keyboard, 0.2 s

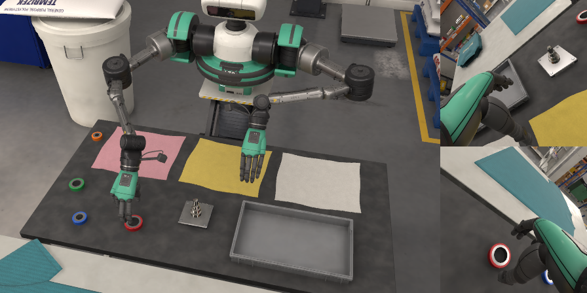R -275 1117 938, 0 100 0, -23 0 -97, 76, tips 15 1 125, 24 92 125, 6 92 125, -10 40 66, -22 39 59. L 99 1046 1067, 0 100 0, 24 0 97, 96, tips 15 12 123, 21 -106 124, 4 -106 125, -13 -107 122, -28 -104 102. Base. Camera 1193, 1 67 74, 100 -1 0

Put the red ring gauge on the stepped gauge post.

R> a1 f13 s2 x1
